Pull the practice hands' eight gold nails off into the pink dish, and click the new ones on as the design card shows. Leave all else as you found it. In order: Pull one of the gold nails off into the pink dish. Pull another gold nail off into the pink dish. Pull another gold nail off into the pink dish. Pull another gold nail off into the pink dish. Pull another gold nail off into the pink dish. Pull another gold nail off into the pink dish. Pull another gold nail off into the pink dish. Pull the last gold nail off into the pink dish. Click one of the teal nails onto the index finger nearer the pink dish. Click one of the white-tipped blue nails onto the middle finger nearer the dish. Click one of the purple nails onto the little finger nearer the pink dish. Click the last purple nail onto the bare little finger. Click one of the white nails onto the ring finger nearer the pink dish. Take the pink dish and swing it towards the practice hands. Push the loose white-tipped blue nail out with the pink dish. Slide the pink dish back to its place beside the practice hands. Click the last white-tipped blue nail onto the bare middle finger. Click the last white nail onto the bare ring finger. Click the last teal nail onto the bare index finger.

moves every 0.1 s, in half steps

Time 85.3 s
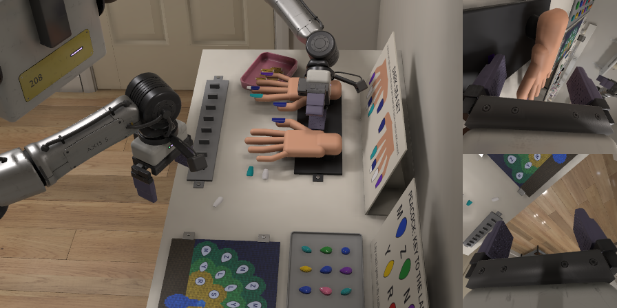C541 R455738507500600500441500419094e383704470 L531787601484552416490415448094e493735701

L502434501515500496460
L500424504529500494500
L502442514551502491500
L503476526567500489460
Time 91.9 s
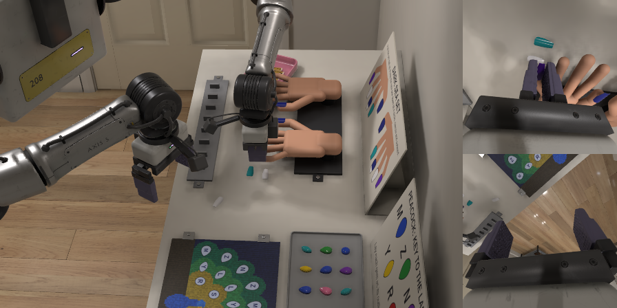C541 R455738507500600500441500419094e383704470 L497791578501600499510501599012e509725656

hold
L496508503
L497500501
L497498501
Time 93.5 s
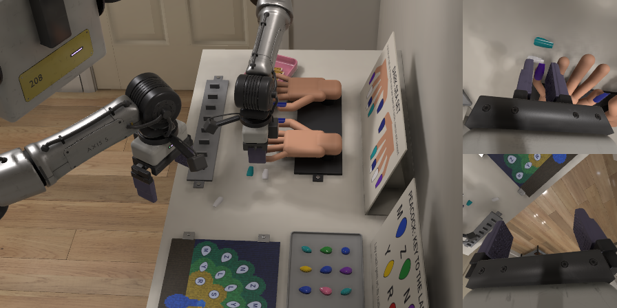C541 R455738507500600500441500419094e383704470 L497791578500600500510500599022e509725656

L498492499
L496474498
L484460488500492500500
L460462463500472500500
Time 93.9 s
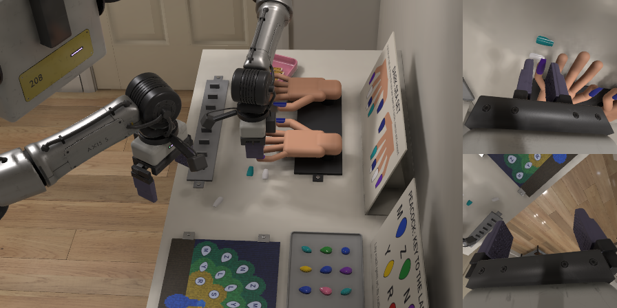C541 R455738507500600500441500419094e383704470 L496787577500600500508500600022e510723655

L440472443500452500500
L438486440500434500500
L447496449500424500500
L454502456500422500500e492510441
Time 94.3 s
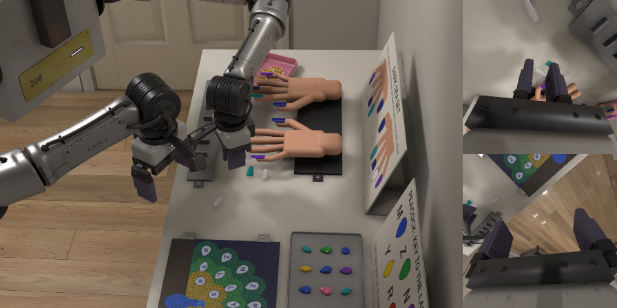C541 R455738507500600500441500419094e383704470 L483783564500600500459500591022e509724642

L454510456500422500500
L455526455500422500500
L459548461499428502500
L473568477499448502500
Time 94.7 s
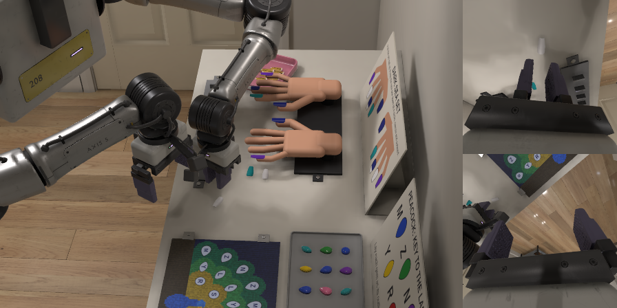C541 R455738507500600500441500419094e383704470 L474790556500600500419500559022e506730631

L488572492500468500500
L498558499
L500534500498496499500
L501516498
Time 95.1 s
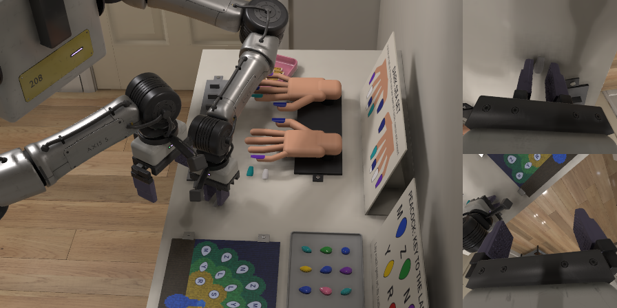C541 R455738507500600500441500419094e383704470 L473800555500600500414500551022e504738629

L502504501500500500500
hold
hold
L500508500
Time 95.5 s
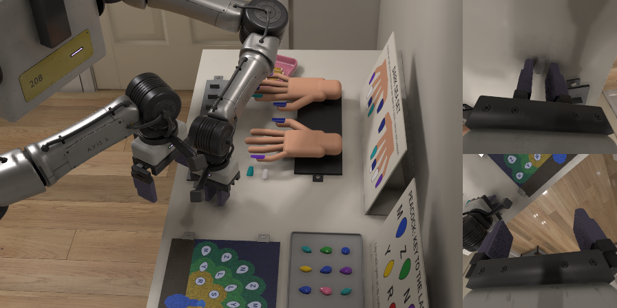C541 R455738507500600500441500419094e383704470 L473801555500600500414500550022e504738629

L498518499
L498520499
L500514500500500500478
L500508500
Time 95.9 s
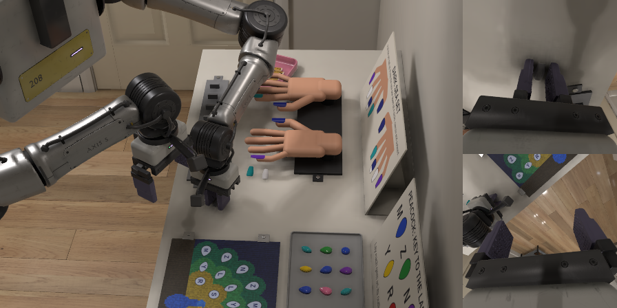C541 R455738507500600500441500419094e383704470 L473804555500600500414500551022e503740629

hold
hold
L500504500
hold
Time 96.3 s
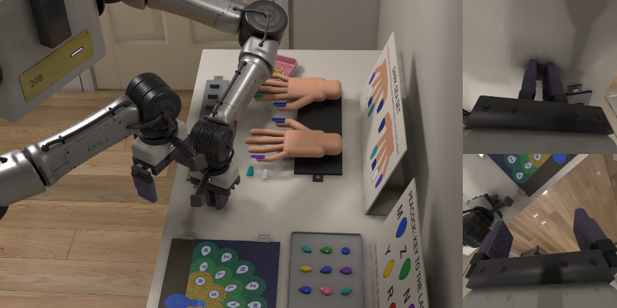C541 R455738507500600500441500419094e383704470 L473804555500600500414500551013e503740629

L500502500
L500496500
L500486500e505482498
L500462500e509470500
L502438501e511466505
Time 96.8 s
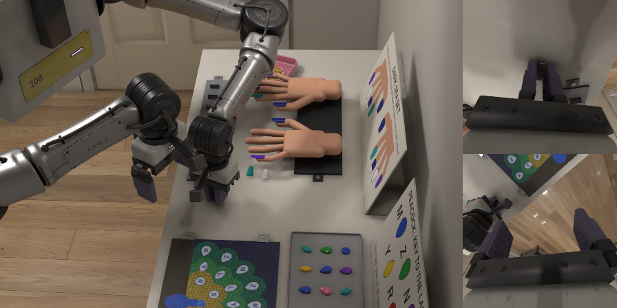C541 R455738507500600500441500419094e383704470 L473799555500600500414500551013e504737629

L505414513500504500500e516456518
L511408534500510500500e519450535
L520432567500518500500e522454570
L528466597502526501500
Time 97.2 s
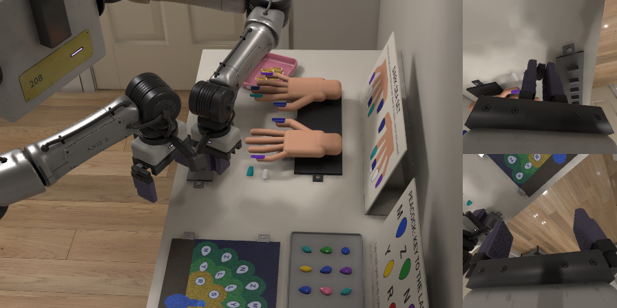C541 R455738507500600500441500419094e383704470 L476783565501600499419501558013e508727637

L530490616502534501500
L531500618502544501500
L532502616500554500500
L533500615500560500500
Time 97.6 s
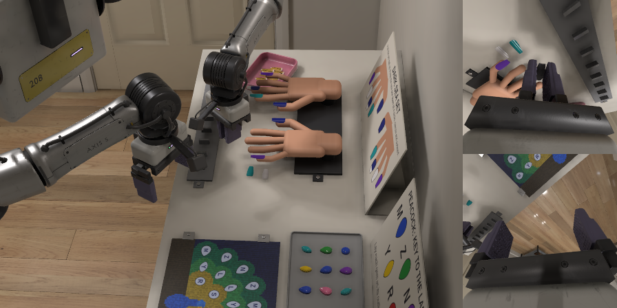C541 R455738507500600500441500419094e383704470 L483783589500600499443501582013e509724662

L533500615500562500500
L531502614502564501500
L531502614502560501500
L531500614501554498500
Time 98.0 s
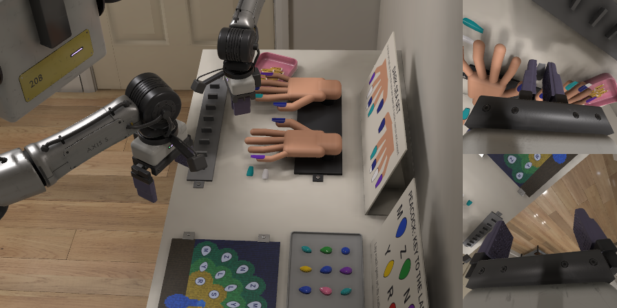C541 R455738507500600500441500419094e383704470 L489783613500600500483500599013e502720689

L532500616501546498500
L530500616500538500500
L532500612502528501500
L530502607500520500500
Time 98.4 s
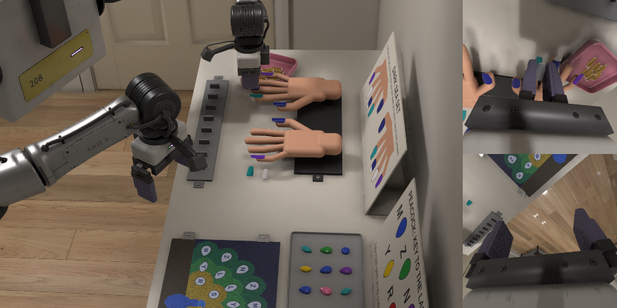C541 R455738507500600500441500419094e383704470 L496783636500600500508500600013e487717713

L525514589500510500500
L518526570
L511532538
L507528514
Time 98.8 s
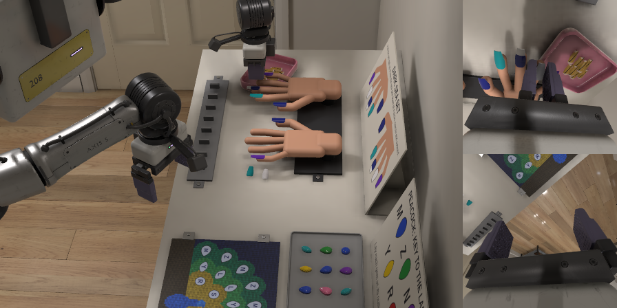C541 R455738507500600500441500419094e383704470 L499788649500600500510500599013e477715723

L502518501
L500508500
hold
hold
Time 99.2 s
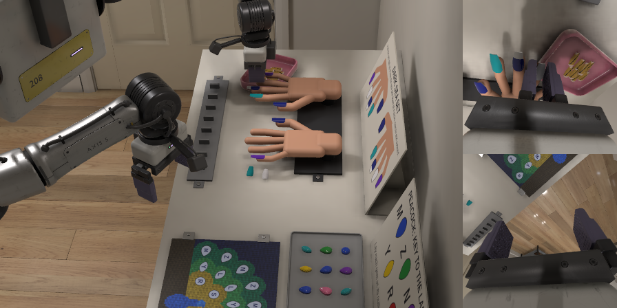C541 R455738507500600500441500419094e383704470 L499789649500600500510500599013e478715723

L500506500
L500512500
L500514500
L497514501
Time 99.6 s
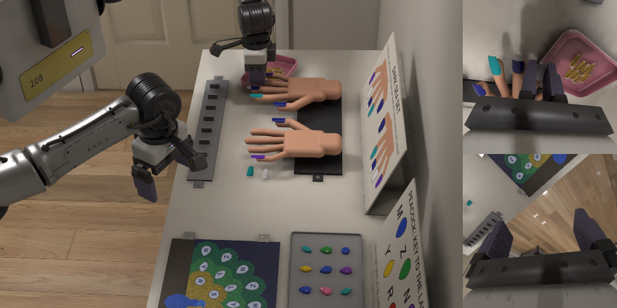C541 R455738507500600500441500419094e383704470 L499791649500600500510500599013e478715722

L496516500
L496518500
hold
hold
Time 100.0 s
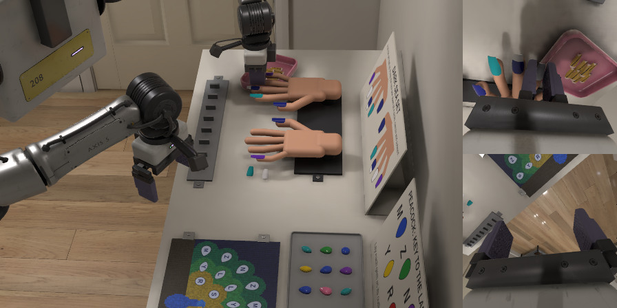C541 R455738507500600500441500419094e383704470 L499791649501600500510500599013e478715722

L496508500
L497498501
L497496501
hold
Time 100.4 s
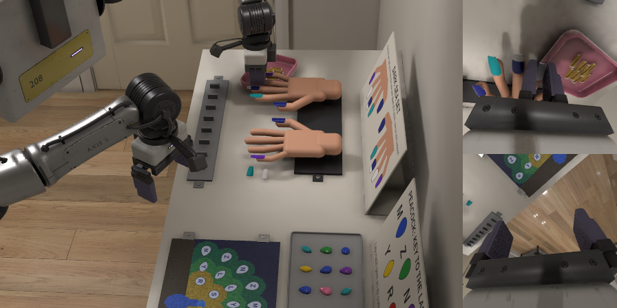C541 R455738507500600500441500419094e383704470 L499791649500600500510500599013e478716722

hold
hold
L499500502
hold
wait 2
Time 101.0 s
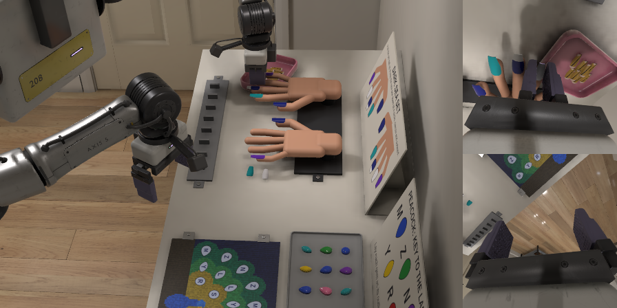C541 R455738507500600500441500419094e383704470 L499791649500600500510500599013e478715722

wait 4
L500500500500500500510
L500500500500500500507
hold
hold
hold
L500492500
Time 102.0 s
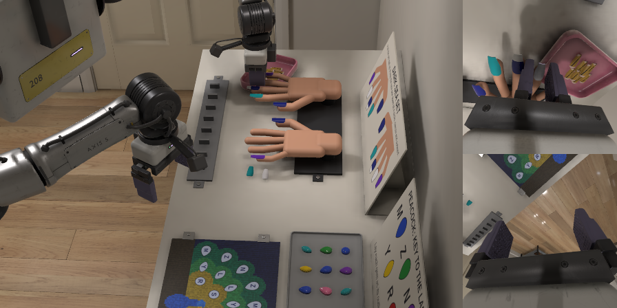C541 R455738507500600500441500419094e383704470 L499791649500600500510500599020e478716722

L499478502500500500496
L502468505
L505464513
L516472536500504500500
